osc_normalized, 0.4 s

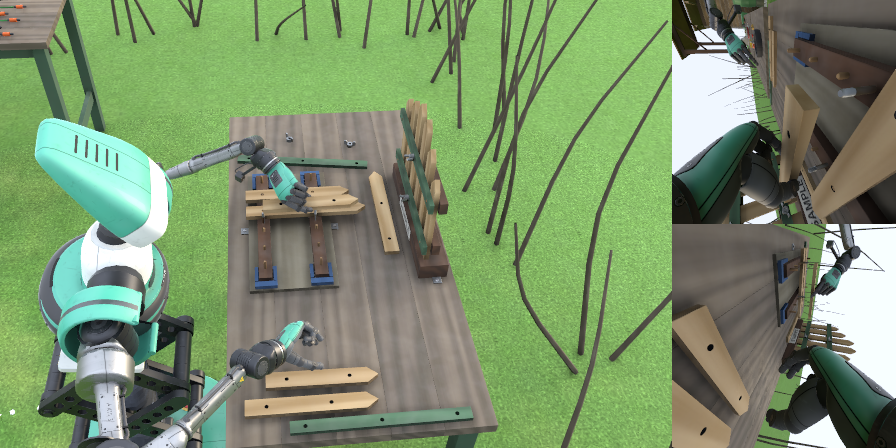R 476 -172 109, 80 0 -61, 1 100 1, 54, tips 15 12 125, 24 81 125, 6 81 125, -10 40 66, -22 39 60. L 493 327 112, 79 1 -62, -1 100 0, 23, tips 15 -20 124, 16 -72 125, 6 -45 63, -10 -42 56, -22 -42 51. Base. Camera 397 -1059 1405, 9 70 -70, 99 -10 2

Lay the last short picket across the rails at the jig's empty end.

[0.000, 0.000, 0.000, 0.000, 0.000, 0.000, -0.13, 0.000, 0.000, 0.000, 0.000, 0.000, 0.000, 0.000, 0.000, 0.000, 0.000, 0.000, 0.000, 0.000, 0.000, 0.000, -0.164, 0.565, 0.009, 0.004, -0.004, -0.006, 0.83, 0.000, 0.000, 0.000, 0.000, 0.000, 0.000, 0.000, 0.000, 0.000, 0.000, 0.000, 0.000, 0.000, 0.000, 0.000, 0.000, 0.000, 0.000]
